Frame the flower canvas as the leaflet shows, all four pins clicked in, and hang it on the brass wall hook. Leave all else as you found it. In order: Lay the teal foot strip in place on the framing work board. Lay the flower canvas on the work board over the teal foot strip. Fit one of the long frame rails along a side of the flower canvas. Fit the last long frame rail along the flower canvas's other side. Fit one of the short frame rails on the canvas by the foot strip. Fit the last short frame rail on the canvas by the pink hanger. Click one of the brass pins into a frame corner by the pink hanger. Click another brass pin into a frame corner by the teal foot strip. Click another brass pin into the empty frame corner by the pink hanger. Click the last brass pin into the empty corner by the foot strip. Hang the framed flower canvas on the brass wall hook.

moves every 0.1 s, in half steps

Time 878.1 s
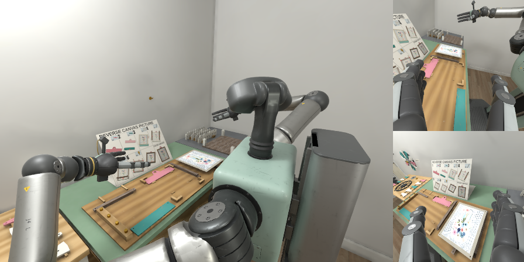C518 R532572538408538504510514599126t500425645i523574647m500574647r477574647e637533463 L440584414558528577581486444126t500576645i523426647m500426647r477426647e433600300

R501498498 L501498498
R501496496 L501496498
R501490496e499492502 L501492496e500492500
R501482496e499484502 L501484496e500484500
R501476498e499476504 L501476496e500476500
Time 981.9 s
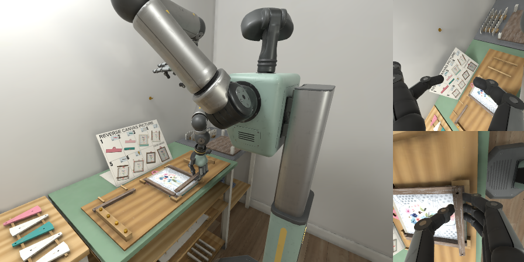C518 R502634472489598518578520441011t500485644i523514646m500514646r477514647e519524519 L473514494467565569585552492053t500536632i523397629m500466634r477398629e465461379

hold
hold
hold
hold
hold
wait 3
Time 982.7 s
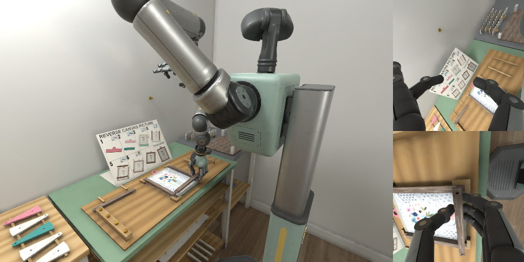C518 R502635471488597519578521442011t500485644i523514646m500514646r477514647e518525518 L473514494467565569585552492053t500536632i523397629m500466634r477398629e464461379

R504506500500498500500
R504514500
R504516500501498503500
R503514497
R500508494
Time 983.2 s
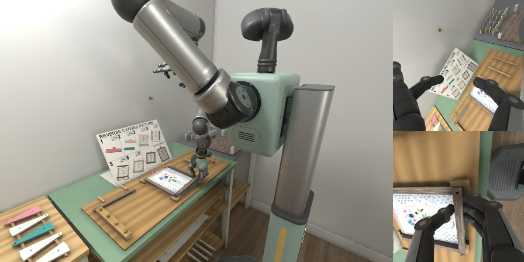C518 R502638471487597519579522443011t500485644i523514646m500514646r477514647e518527517 L473514494467565569585552492053t500536632i523397629m500466634r477398629e464461379

R497502492t500521490i500486494m500486494r500486494
R498504495497500503500
R503508499494500504500
R504510501491500505500
R504508501491500505500
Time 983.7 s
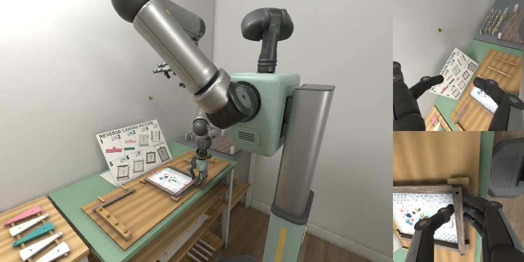C518 R502641470484598515578522442011t500485644i523514646m500514646r477514647e519529519 L473514494467565569585552492053t500536632i523397629m500466634r477398629e464461379

R504504501495498502500
R504502500494498498500
R505502498496498494500
R505502498496498494500
R504502500495498491500
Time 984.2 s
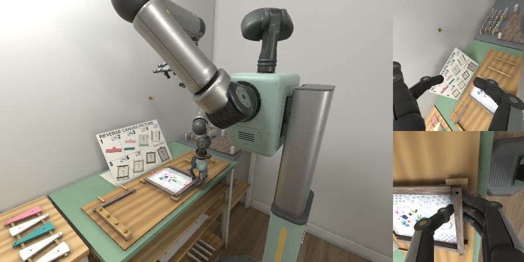C518 R502641470487599511580517442011t500484644i523514646m500513646r477513646e521529522 L473514494467565569585552492053t500536632i523397629m500466634r477398629e464461379

R502502501492498488500
R501502503487498484500e515498523
R500502504486500482500
R500502504487500484500
R501502503490500487500
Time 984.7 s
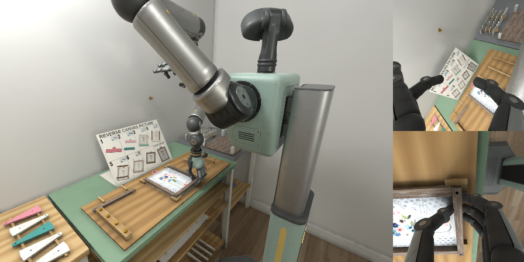C518 R501642471501600500581499441011t500484644i523514646m500513646r477513646e524529527 L473514494467565569585552492053t500536632i523397629m500466634r477398629e464461379

R502502501495500491500
R504500501
R504500500500498500500
hold
Rt500517493i500491497m500491497r500491497
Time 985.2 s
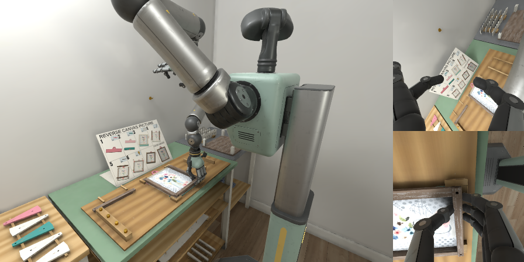C518 R501642471504600498581496442011t500484644i523514646m500513646r477512646e524530528 L473514494467565569585552492053t500536632i523397629m500466634r477398629e464461379

Rt500506498i500497499m500497499r500497499
Rt500499500i500501500m500501500r500501500
hold
Ri500501500m500501500r500501500
Rt500500499i500502500m500501500r500501500
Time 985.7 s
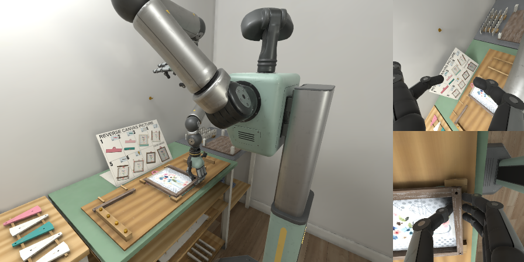C518 R502642471504600498581496442015t500481645i523514646m500514646r477514646e524530528 L473514494467565569585552492053t500536632i523397629m500466634r477398629e465461379

Rt500498499i500504500m500503500r500503500
Rt500496500i500507501m500505500r500506500
Rt500495500i500508501m500505500r500506500
Rt500497500i500508501m500504500
R502498501i500507501
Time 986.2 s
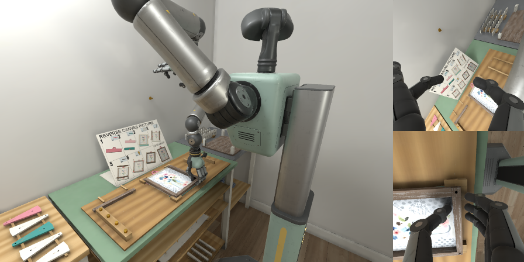C518 R502642471504600498581496442025t500477645i523522646m500520646r477520646e524530528 L473514494467565569585552492053t500536632i523397629m500466634r477398629e464461379

R502488501i500504501
R502474501i500499500r500501500
R502460501501500503500i500497500
R503454499502500505500
R503458499504500506500
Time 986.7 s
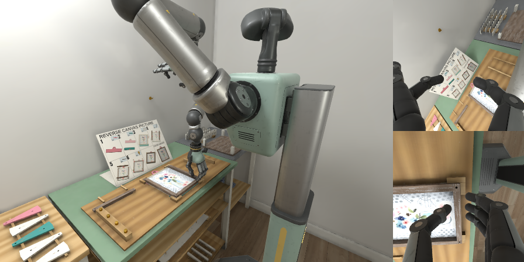C518 R502633471501600499581499442026t500477645i523522647m500521646r477521647e525525529 L473514494467565569585552492053t500536632i523397629m500466634r477398629e464461379

R502466501
R503480499501500503500
hold
hold
R502500501
hold
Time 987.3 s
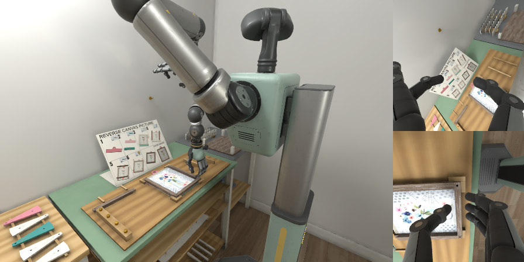C518 R502630471500600500581500442026t500477645i523521647m500521646r477521647e525522529 L473514494467565569585552492053t500536632i523397629m500466634r477398629e464461379

hold
R503496499 L504496500
R503486499e499482497 L504486500e499488504
R502470501e499466497 L503470499e497472503
R502458501e500458500 L503456499e497460503
R503448499e501452503 L504448500e499456502
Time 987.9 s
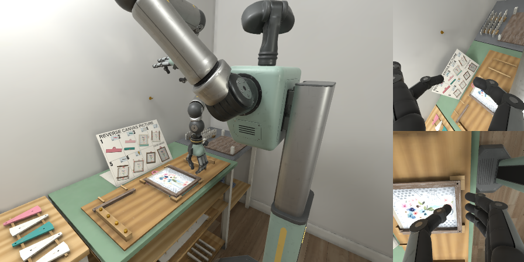C518 R502623471500600501581500442026t500477645i523521647m500521646r477521647e525515529 L473507494467565569585552492053t500536632i523397629m500466634r477398629e464456379

R503442499e503450503 L504444500e501456503
R502450501e501454503 L504450500e499458502
R502454501e500456500 L502452501e499458504
R503460499e500460500 L502460501e499460504
R503460499e500460500 L504460500e499460504
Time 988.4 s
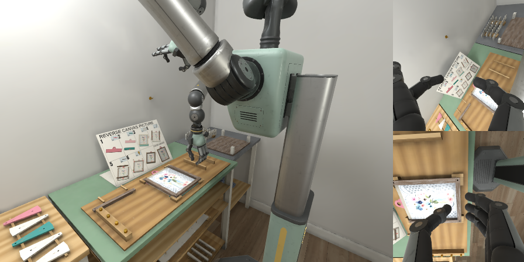C518 R502610471500600500581500442026t500477645i523521647m500521646r477521647e525502529 L473494494467565569585552492053t500536632i523397629m500466634r477398629e465443379

R502456501e502458501 L504456500e499458504
R502456501e502458501 L504456500e499458504
R504460500e500462500 L504460500e497460503
R504472500e498468499 L504470500e495464507
R502484501 L503482499e496478505
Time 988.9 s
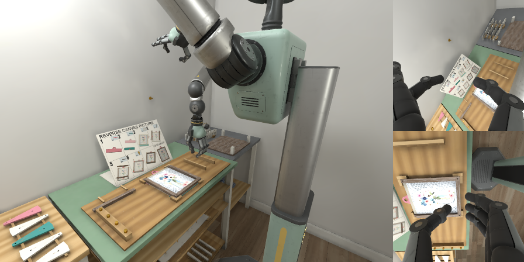C518 R502600471500600501581500442026t500477645i523521647m500521646r477521647e525491529 L473484494467565569585552492053t500536632i523397629m500466634r477398629e465432379

Le497496503
R503498499 L502500501
hold
hold
hold
B500505503
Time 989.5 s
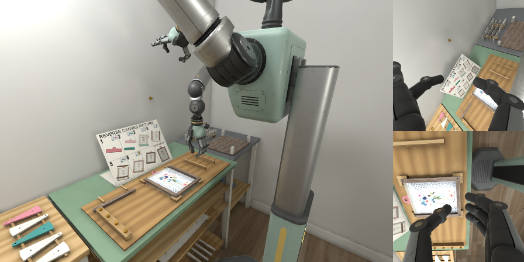C518 R502600471500600500581500442026t500477645i523521647m500521646r477521647e525491529 L473485494467565569585552492053t500536632i523397629m500466634r477398629e464431379

B501516510
B503530519
B504542526
B504551531
B503553533
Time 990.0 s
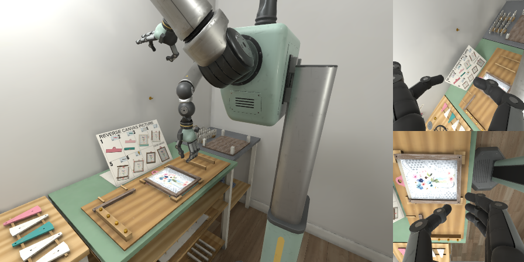C518 R487600453500600500586500448026t500477645i523521647m500521646r477521647e505491512 L457485474462565566585552498053t500536632i523397629m500466634r477398629e456432357

B503552533
L515496506499500502500 B503546529
L515496510 B502535522
B501522514
B501510507
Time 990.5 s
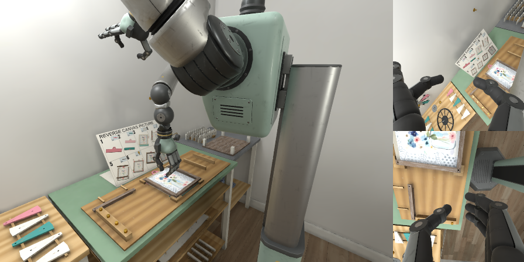C518 R470600426500600501590500457026t500477645i523521647m500521646r477521647e483491488 L437484443456564563585552507053t500536632i523397629m500466634r477398629e449430331

B502508506
B505518512
B509533521
B511544528
B512551533
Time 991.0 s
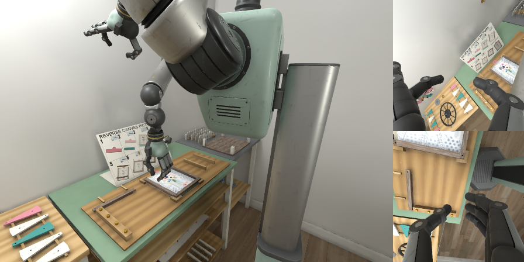C518 R460600414499600500593501462026t500477645i523521647m500521646r477521647e468491473 L427484430452565559584553511053t500536632i523397629m500466634r477398629e444431313

B513554534
B513550531
B510541526
B507529520
B504516512
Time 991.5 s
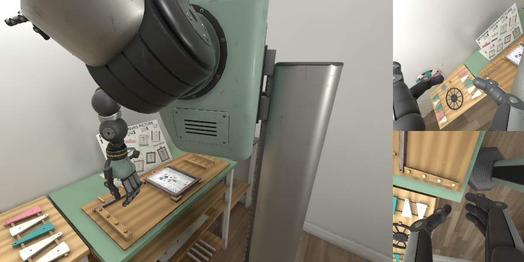C518 R440600381500600501596500473026t500477645i523521647m500521646r477521647e444491445 L405485393446564554583552521053t500536632i523397629m500466634r477398629e437430284

hold
hold
hold
hold
hold
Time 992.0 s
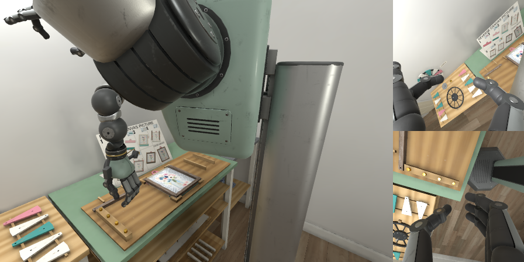C518 R440600381500600500596500473026t500477645i523521647m500521646r477521647e442491443 L406484394445565553583552521053t500536632i523397629m500466634r477398629e437431282

hold
hold
hold
hold
hold
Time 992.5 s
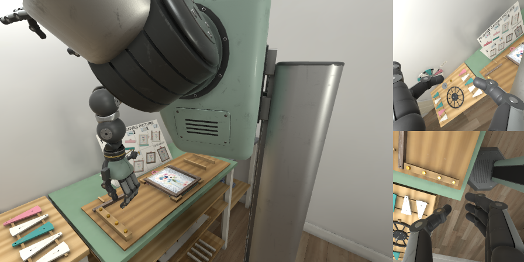C518 R440600380500600500596500473026t500477645i523521647m500521646r477521647e442491443 L405485392445565553583552521053t500536632i523397629m500466634r477398629e437431281

R494506515500504500500m500501500
R484514530500506500500
R472522549500510500500
R466528564500514500500
R460534575500516500500
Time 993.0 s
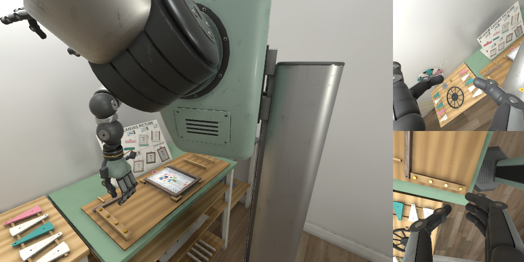C518 R434605390500600501594500466027t500477645i523521647m500521646r477521647e445493451 L405485392445565554583552521053t500536632i523397629m500466634r477398629e437431281

R455534581499518502500
R455534581499518502500
R455536581500518500500
R453538581500518500500e516518530
R454540579500518500500e516518526
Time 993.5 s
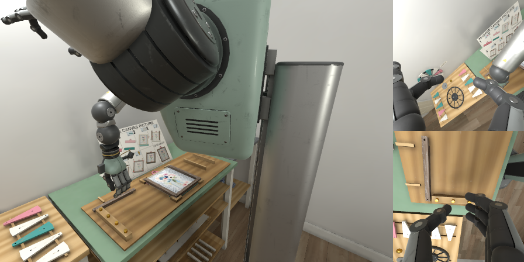C518 R421615413500600500587500451027t500477645i523521647m500521646r477521647e450498463 L405485393445565553583552521053t500536632i523397629m500466634r477398629e437431281

R455544577499518502500
R457546576501518503500e516546519
R461546571502516501500e515550512
R466546564500516500500e509540504
R473536547499512502500
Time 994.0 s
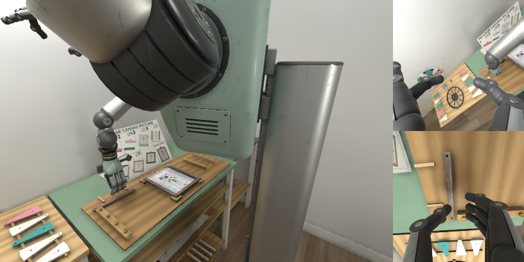C518 R410628433501600500578500437027t500477645i523521647m500521646r477521647e454508467 L405485393445565553583552521053t500536632i523397629m500466634r477398629e437431281

R482524529501508503500
R492512514
R499502504500502500500
hold
R503498499
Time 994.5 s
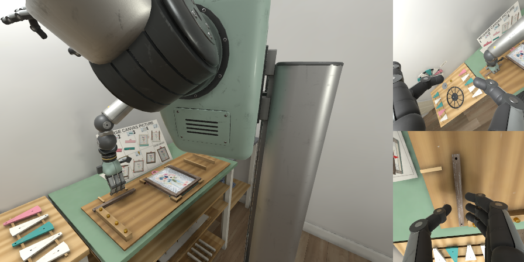C518 R407632437500600500575500434027t500477645i523521647m500521646r477521647e455510467 L405484393445565553583552521053t500536632i523397629m500466634r477398629e437431281

hold
hold
R501498498
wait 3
R503512499
R503528497
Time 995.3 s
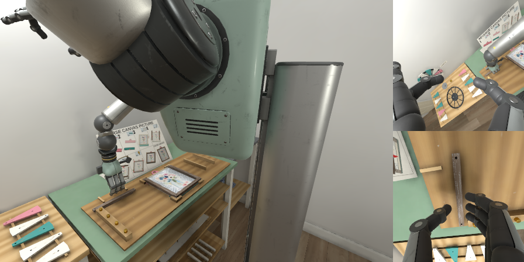C518 R407633437500600500575500434027t500477645i523521647m500521646r477521647e454511466 L405484393445565553583552521053t500536632i523397629m500466634r477398629e437431281

R503538497
R503542497
R503536497
R503526499
R502518501
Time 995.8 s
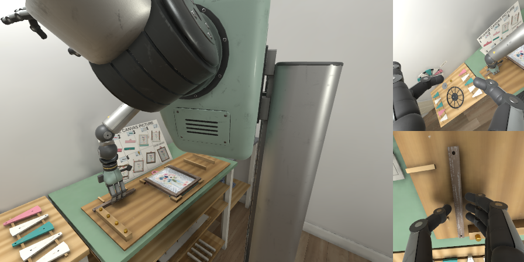C518 R407643436501600500575500434027t500477645i523521647m500521646r477521647e454518462 L405485393445565553583552521053t500536632i523397629m500466634r477398629e437431281

R502514501
R503508499
hold
hold
Rt500501500i500498500m500499500r500498500
Rt500504500i500495500m500496500r500495500
